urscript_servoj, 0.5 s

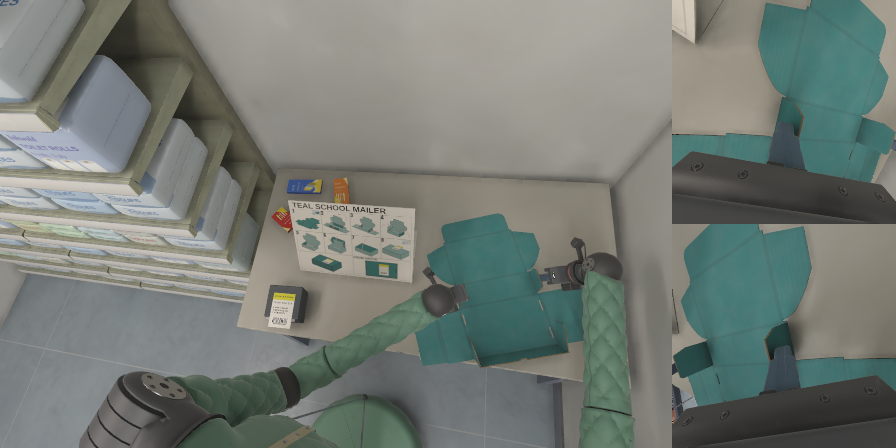R joints 32 29 -33 71 64 -82 -22, 834 -282 67, -3 43 -90, 59 -72 -36, 0. L joints 6 1 -33 100 -3 -80 76, 662 -70 66, 41 -12 -91, 59 -72 36, 0. Torso joints 938. Base. Camera 324 -118 1325, 27 36 -89, 50 -84 -19
servoj([0.5564, 0.5121, -0.5843, 1.2314, 1.1243, -1.4292, -0.3831]) # right
rq_move(255) # right
servoj([0.1105, 0.0193, -0.5824, 1.7376, -0.0552, -1.3944, 1.3259]) # left
rq_move(255) # left
set_torso([0.938])
set_base([0.000, 0.000, 0.0000])

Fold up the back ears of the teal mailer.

servoj([0.5033, 0.5062, -0.6393, 1.3406, 1.0106, -1.3932, -0.2795]) # right
servoj([0.2082, -0.0531, -0.6047, 1.5600, -0.0611, -1.4246, 1.3304]) # left
